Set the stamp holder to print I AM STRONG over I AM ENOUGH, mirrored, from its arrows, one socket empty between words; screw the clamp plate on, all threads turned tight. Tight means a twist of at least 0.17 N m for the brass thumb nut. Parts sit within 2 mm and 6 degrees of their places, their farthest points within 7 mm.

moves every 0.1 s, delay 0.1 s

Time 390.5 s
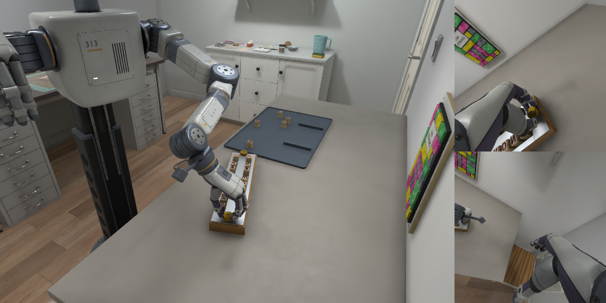C531 R414545362500600500573500431096t515488623i521606624m504606625r487607622l472604602e323536372 L502632392500600500406500534018t515470624i523436625m505437625r490458556l478459551e499570480

L500500500500520500500e513494515
L500499500500520500500
L500500500500520501500
L501500500500520501500
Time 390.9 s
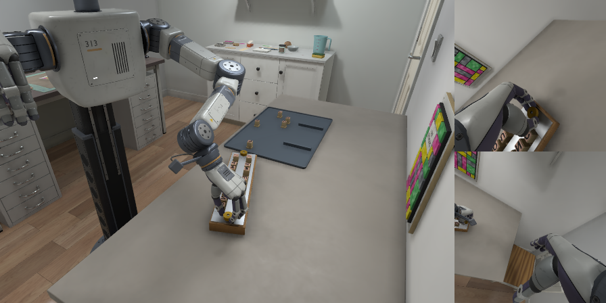C531 R414545362500600500573500431096t515488623i521606624m504606625r487607622l472604602e323536372 L502632392500600501420500560018t515470624i523436625m505436625r490457555l478458551e504568486

L501499500499520500500t500480494
L501500500499520500500
L500500500500518500500t500479492i499511496m501509496e508493510
L500500500500511500500t501475491i499512496m500510496
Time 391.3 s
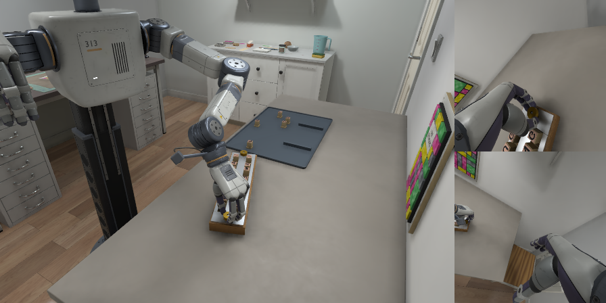C531 R414545362500600500573500431096t515488623i521606624m504606625r487607622l472604602e323536372 L502632392500600500440500580018t514470624i524437625m506437625r490457555l478458551e507567491

Lt501477492
Lt501480493i498509497m500508497
hold
Lt501485496i498507498m500506498
Lt500495499i500503499m500502499
L501500499500497500500t500501500i501499500m499499500
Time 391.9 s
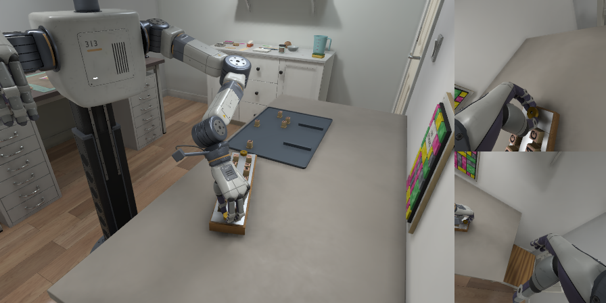C531 R414545362500600500573500431096t515488623i521606624m504606625r487607622l472604602e323536372 L502632392500600500443500582019t514470624i524437625m506436625r490457555l478458551e508566491

L501500500500490500500t500503500i501497500m500497500
L500500500500480500500t500504500i500495500m500495500
L500500499500464500500t501504500i499495500r500502504l501502503
L499501499501450501500l500501503e473508465
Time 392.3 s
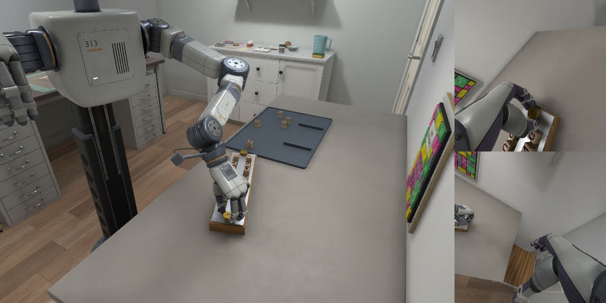C531 R414545362500600500573500431096t515488623i521606624m504606625r487607622l472604602e323536372 L502632392500600500421500561028t514475624i524432625m506432625r490457556l478459552e504568487

L499501499501443500500t501501500r500502507l500501504
L499499499500445499500t500494500i500504500m501504500r500501508l501502506
L498500500500465499500t500494500r500501506
L499500501501487500500t500494500i500504500m500504500
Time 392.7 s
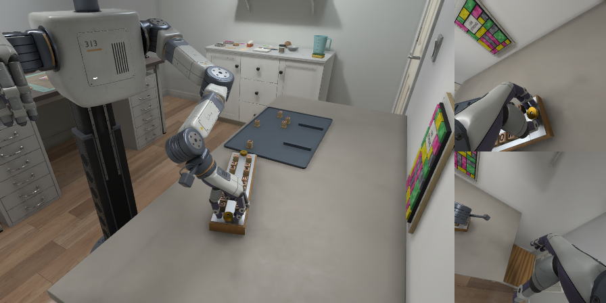C531 R413545361500600500573500431096t515488623i521606624m504606625r487607622l472604602e323536372 L502632391500600499400500495024t515472624i524434625m506433625r490460566l479461559e491571472

L500500501t500495500i500504500m500499500
Lt500498500i500504500
Li499500500m500501500
Lt501487496i499505498m500507498r500500498l500499499
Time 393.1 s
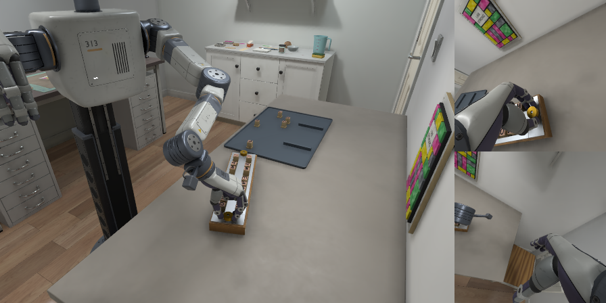C531 R414545362500600500573500431096t515488623i521606624m504606625r487607622l472604602e323536372 L502632391500600500400500493021t515470625i524435626m506433625r490460566l479461559e490571471

Lt502476491i498511496m499512496r500500497l501500498
Lt503470487i498515495m499515494r500500497l501500497
Lt502475490i498513496m500513495r500500497l501499497
Lt501480493i498510497m500511496r500500497l501500497
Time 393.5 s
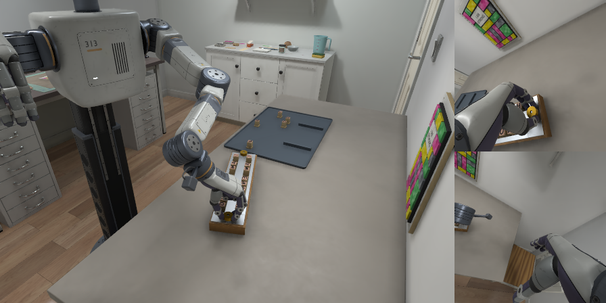C531 R414545362500600500573500431096t515488623i521606624m504606625r487607622l472604602e323536372 L501632391500600500400500493017t516467624i524437625m506435625r490460563l479461556e490571471

Lt501477491i498512496m500512495r500500497l500500498
Lt501481493i499509497m499510496r500500497l500500498
L501500501500501500500t501476490i498512496m499512495r500499497l500500498
L501500500500508500500t500481493i498509497m500510496r500499497l500499498e508497506
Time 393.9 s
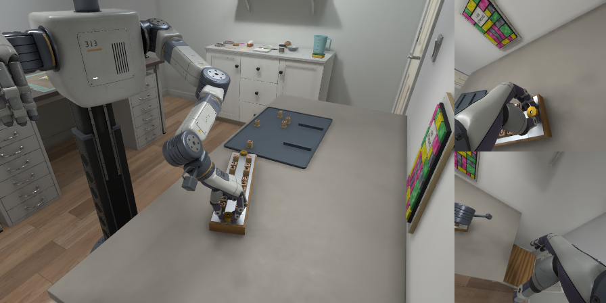C531 R414545362500600500573500431096t515488623i521606624m504606625r487607622l472604602e323536372 L502632391500600500400500494017t516468624i524437625m506435625r490460559l479461553e490571471

L501500501500516500500t501479492i498510497
L501500501500519500500t501476491i499511497m500511496r500499498l500499499
L501500501500520500500t502473489i498513496m499513495l500499499
L500500500500520500500t502472488i498513495m499514494r500499499l500499499
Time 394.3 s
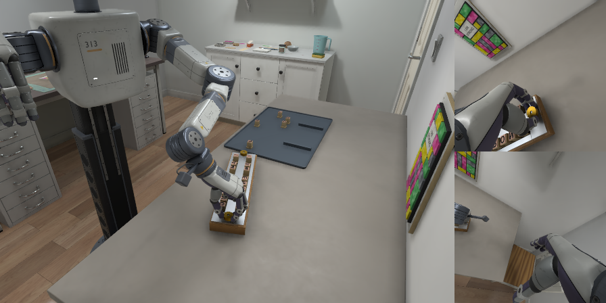C531 R414545362500600500573500431096t515488623i521606624m504606625r487607622l472604602e323537372 L502632391500600500402500519017t516468624i524437625m506435625r490459557l478459551e496570477

L500500500499520500500r500498499e515495516
L500500501499521500500
L501500501500521500500
L501500500500520500500
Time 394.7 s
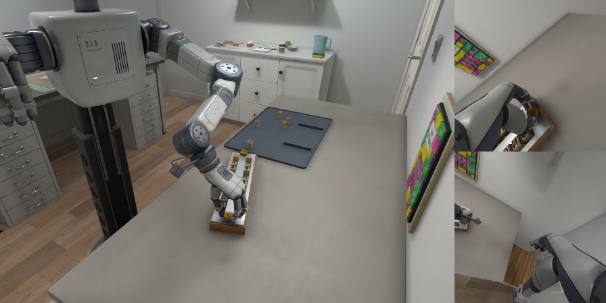C531 R414545362500600500573500431096t515488623i521606624m504606625r487607622l472604602e323536372 L502632392500600500412500547017t515468624i524437625m505435625r490457556l478459551e501569483

L501499500500520500500
L501499500500520500500
L501500500500520500500
L501499500500520501500e510493512
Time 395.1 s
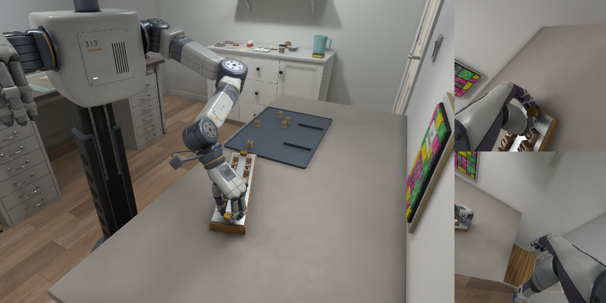C531 R414545362500600500573500431096t515488623i521606624m504606625r487607622l472604602e323536372 L502632392500600500429500571017t515468624i524437625m505435625r490457556l478459551e506568489

L500499500500519501500
L500500499499512500500t500476490i498511496m500512495r499500500
Lt500478492i498510497m500511496l500499500
L500499500t500479492i499509497m500510496
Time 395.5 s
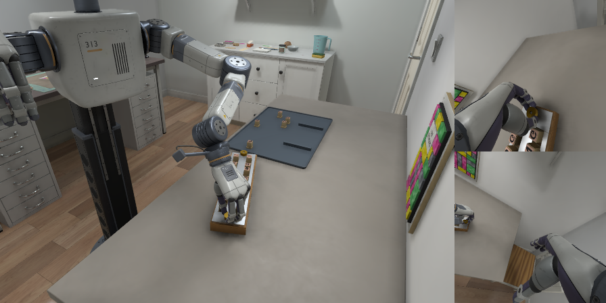C531 R414545362500600500573500431096t515488623i521606624m504606625r487607622l472604602e323537372 L502632392500600500443500582017t514468624i523437625m505435625r490457556l478458551e508566491

Lt501480493i499508498m500509496
Lt500485495i499506498m500507497
L501500499500499500500t500495498i499502499m500503499
L502500499500497500500t500501500i500499500m500499500
L502500500500490500500t500503500i500497500m500497500
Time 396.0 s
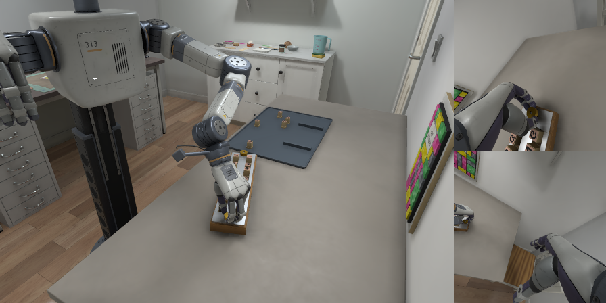C531 R414545362500600500573500431096t515488623i521606624m504606625r487607622l472604602e323537372 L502632392500600500442500582019t514470624i523437625m506435625r490457556l478458551e508567491

L502500500500480500500t500504500i500495500m500495500
L500501499501464500500t500506500i500494500r500502504l500501501e483505477
L499501499500450500500t501505500i500497500m500499500r500501503l500502503
L499500499500444500500t501502500m501500500r500502507l501502506
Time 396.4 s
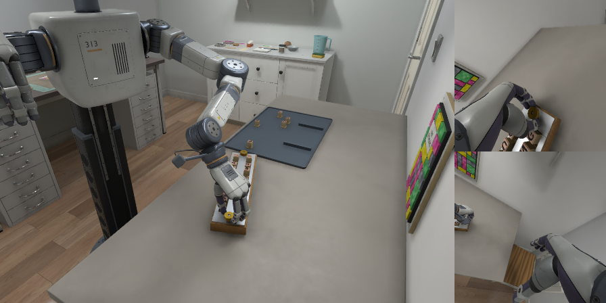C531 R414545362500600500573500431096t515488623i521606624m504606625r487607622l472604602e323536372 L503632391499600500415500553030t514475624i524431625m506430625r490458558l478458552e501569483

L498500499501446500500t501495500i500503500m501504500r500501508l501502507e461505458
L498500500501466500500t500495500
L499500501501487499500t500496500m500504500
Lt500496500i500503501m499500500
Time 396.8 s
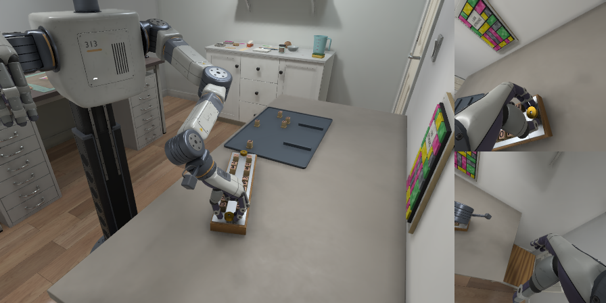C531 R413545361500600500573500431096t515488623i521606624m504606625r487607622l472604602e323537372 L502632391500600500400500494025t515472624i524433625m507433625r490460566l478461559e490571471

L500500501500500500500m500499500
Lt500496500i500504500
Lt500496499i500502499m500503499r500500499
Lt501489497i499506498m500507498r500500497l501500498
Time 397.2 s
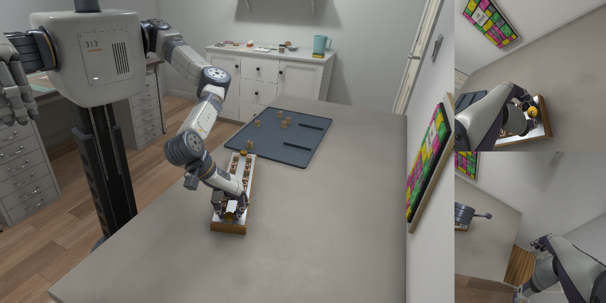C531 R414545362500600500573500431096t515488623i521606624m504606625r487607622l472604602e323537372 L502632391500600500400500493022t515470624i524435626m506432625r490459566l478461559e490571471

Lt501485495i499508497m500509497
L500500500t502483494i498509497m500509497r500500497l501499497
Lt502481493r500500497
Lt502481493i498510497m499510496l501499498
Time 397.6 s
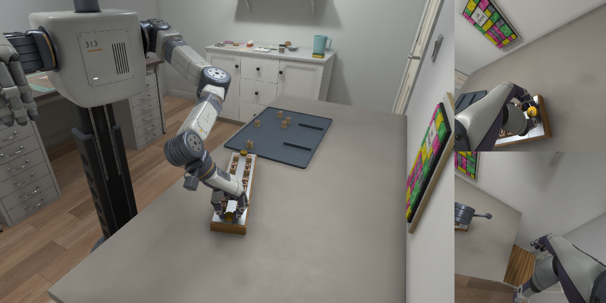C531 R414545362500600500573500431096t515488623i521606624m504606625r487607622l472604602e323537372 L502632391500600500400500493018t515468624i524436625m507434625r490459563l479460556e490571471

Lr500500497l500500498
L500500500500501500500l500500498
L500500500500508500500m500510497r500499497l500500498
L500500500500515500500
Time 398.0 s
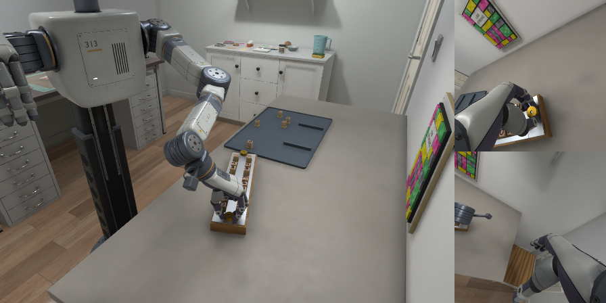C531 R414545362500600500573500431096t515488623i521606624m504606625r487607622l472604602e323537372 L502633391500600500400500498018t516468624i523436625m506435625r490459559l479460553e491571472

L500499500500519500500r500499497l500499498
L501500500500520500500
L501500500500520500500
L500500500500520500500t501481493r500499499l500499499e514496515
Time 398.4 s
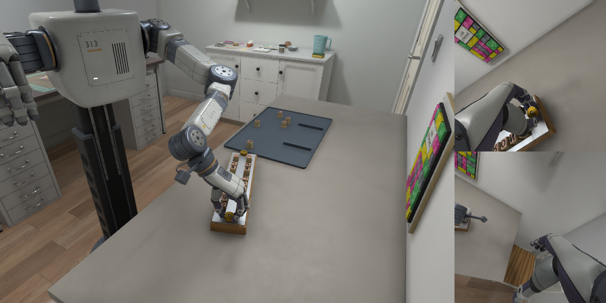C531 R414545362500600500573500431096t515488623i521606624m504606625r487607622l472604602e323537372 L502632392500600500404500527018t516469624i523437625m506435625r490458557l478459552e497570479

L500500500500520501500t501477492i499510497m500510496
L500500500500520501500t500480493i499509497m500509496r500499499
L500500500499520500500
L500500500499520500500e512494514
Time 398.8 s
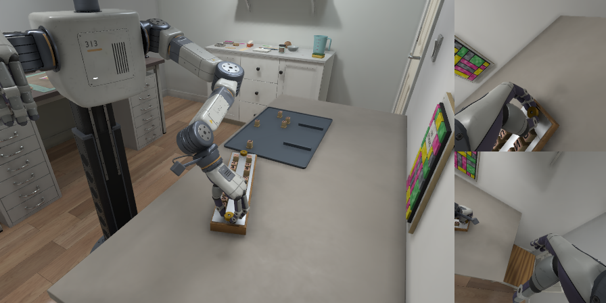C531 R414545362500600500573500431096t515488623i521606624m504606625r487607622l472604602e323536372 L502633392500600500416500554018t515469624i524437625m506435625r490457556l478458551e503569485

L501499500500520500500
L501499500500519500500t501479492
L501500500500519501500t501480494m500509497
L500500500500519500500t502478492i498510497m500511496
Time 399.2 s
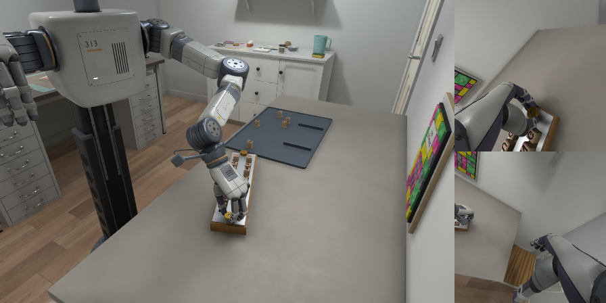C531 R414545362500600500573500431096t515488623i521606624m504606625r487607622l472604602e323536372 L502633392500600500435500576018t515469624i524437625m506435625r490457556l478458551e507567490

L500499499500512500500t501479492i498509497m500510496
Lt501480493m500509496
hold
Lt502477492i499510497m500510496
